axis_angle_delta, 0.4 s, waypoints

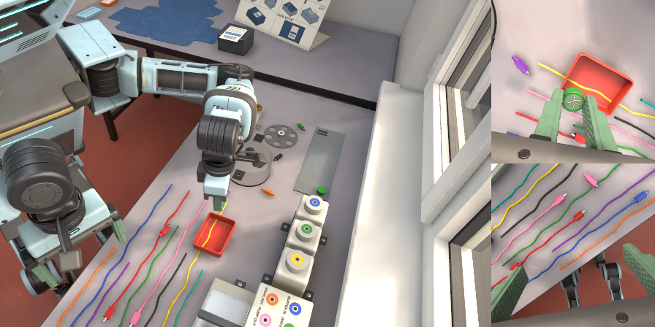R 499 9 199, 0 0 -100, 0 -100 0, 110. L 494 300 100, 0 1 -100, 66 -75 -1, 24. Base. Camera 858 3 732, -48 49 -73, 67 74 6

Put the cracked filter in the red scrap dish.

right position: 0.0 0.0 0.0
left position: 2.1 -2.6 -2.1; rotation: -0.03 -0.03 -1.00 3.9; gripper: 1.9
base: 0.0 0.0 0.0
